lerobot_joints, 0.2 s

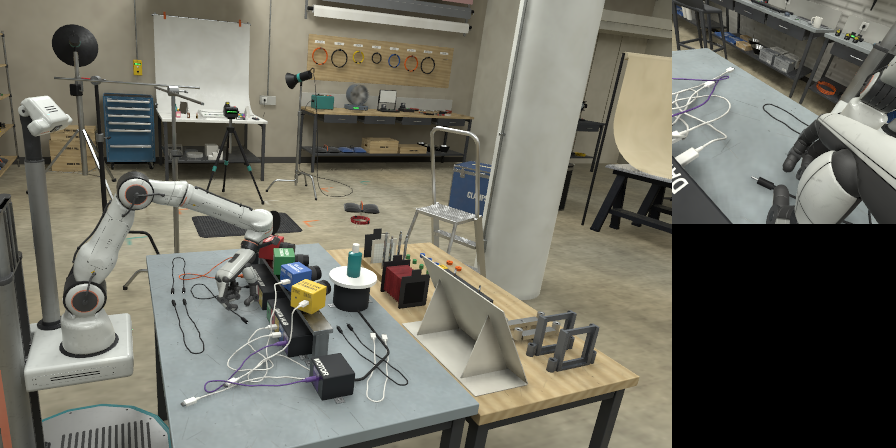R joints -2 20 94 -63 119 135, 521 -111 39, 13 -28 -95, -96 -29 -5, 10, tips 24 44 155, 25 90 157, 9 61 105, -14 57 94, -30 55 84. Torso joints 309. Base. Camera 191 -1573 836, 38 87 -31, 92 -38 8
{"j1.pos": -1.9, "j2.pos": 19.8, "j3.pos": 94.1, "j4.pos": -62.9, "j5.pos": 119.3, "j6.pos": 134.6, "grip.pos": 7, "thumb_x.pos": 24.2, "thumb_y.pos": 44.3, "thumb_z.pos": 155.0, "index_x.pos": 24.5, "index_y.pos": 89.6, "index_z.pos": 157.1, "middle_x.pos": 8.8, "middle_y.pos": 61.1, "middle_z.pos": 105.2, "ring_x.pos": -14.1, "ring_y.pos": 56.9, "ring_z.pos": 93.7, "little_x.pos": -30.0, "little_y.pos": 55.4, "little_z.pos": 84.3, "t1.pos": 309.1, "forward.pos": 0.0, "left.pos": 0.0, "turn_left.pos": 0.0}

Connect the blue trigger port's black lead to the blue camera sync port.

{"j1.pos": -0.5, "j2.pos": 21.2, "j3.pos": 94.8, "j4.pos": -61.5, "j5.pos": 115.8, "j6.pos": 136.2, "grip.pos": 7, "thumb_x.pos": 24.0, "thumb_y.pos": 44.1, "thumb_z.pos": 155.0, "index_x.pos": 24.5, "index_y.pos": 89.1, "index_z.pos": 157.1, "middle_x.pos": 8.7, "middle_y.pos": 61.5, "middle_z.pos": 105.7, "ring_x.pos": -14.2, "ring_y.pos": 56.9, "ring_z.pos": 93.6, "little_x.pos": -29.5, "little_y.pos": 55.3, "little_z.pos": 84.4, "t1.pos": 309.1, "forward.pos": 0.1, "left.pos": 0.0, "turn_left.pos": 0.0}
